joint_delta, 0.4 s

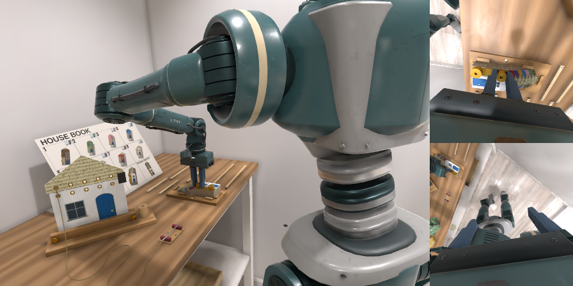R joints -16 142 64 121 -30 88 -112, 251 -130 478, 0 0 -100, 0 -100 0, 110. L joints 79 39 -105 95 -102 69 10, 457 185 60, 0 1 -100, 75 66 1, 20. Torso joints 481. Base. Camera -331 387 438, 91 -31 -27, -34 -94 -5

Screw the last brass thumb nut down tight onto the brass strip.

R500499500501500499500500 L517495475502508487024490 B500500500
